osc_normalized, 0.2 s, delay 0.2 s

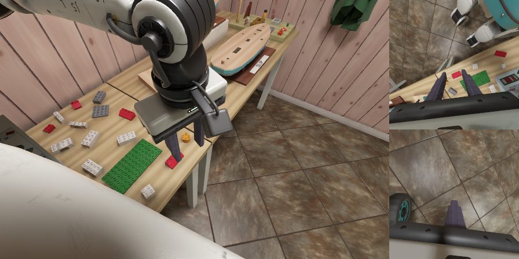R 72 -423 333, 19 -27 -94, -5 -96 26, 0. L 321 133 977, 9 3 -100, -88 48 -7, 48. Base. Head 25 52. Camera 138 32 1305, 56 26 -79, 42 -91 0

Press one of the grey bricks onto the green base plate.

[0.000, 0.000, 0.000, 0.000, 0.000, 0.000, 1.00, 0.080, 0.202, -0.062, -0.018, -0.033, 0.227, 0.25, 0.000, 0.000, 0.000, 0.000, 0.000]
